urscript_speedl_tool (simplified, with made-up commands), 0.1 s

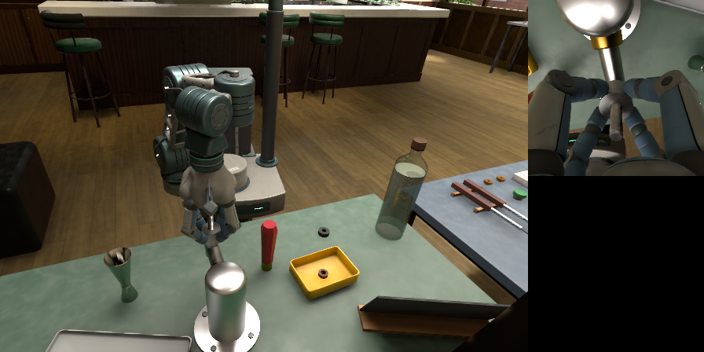R -90 458 490, 0 100 0, -83 0 56, 31, tips 0 -25 156, 25 0 157, 0 25 157, -25 0 157. Base. Camera 1556, 2 55 84, 100 -4 0

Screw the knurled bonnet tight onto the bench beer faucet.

speedl(in_tool([0.000, -0.001, 0.003, -0.03, -0.02, 0.49]), a=5)
rq_move(229)
set_thumb([0.000, -0.009, 0.010])
set_index([0.009, 0.000, 0.009])
set_middle([0.000, 0.010, 0.010])
set_ring([-0.004, 0.000, 0.009])
set_base([0.000, 0.000, 0.00])
